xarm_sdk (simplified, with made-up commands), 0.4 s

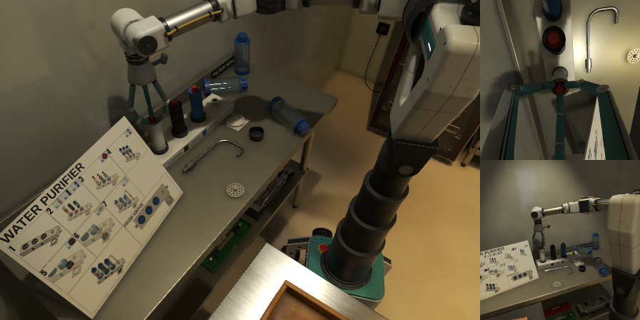R 716 -47 177, 0 0 -100, -50 86 0, 22, tips 0 -19 199, 15 8 198, -15 8 198. Base. Camera 270 683 884, 15 -65 -74, -97 -23 0
arm.set_servo_cartesian([716.1, -46.8, 176.8, 179.9, 0.2, -149.7])
arm.set_gripper_position(109)
arm.move_thumb(0.0, -19.0, 198.9)
arm.move_index(14.9, 8.3, 198.4)
arm.move_middle(-14.6, 8.1, 198.5)
base.move(0.0, 0.0, 0.0)

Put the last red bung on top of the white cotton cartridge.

arm.set_servo_cartesian([715.9, -46.9, 173.9, 179.9, 0.1, -149.7])
arm.set_gripper_position(189)
arm.move_thumb(0.0, -24.5, 199.1)
arm.move_index(22.9, 13.3, 199.3)
arm.move_middle(-22.0, 12.7, 199.2)
base.move(-0.3, 0.0, 0.0)
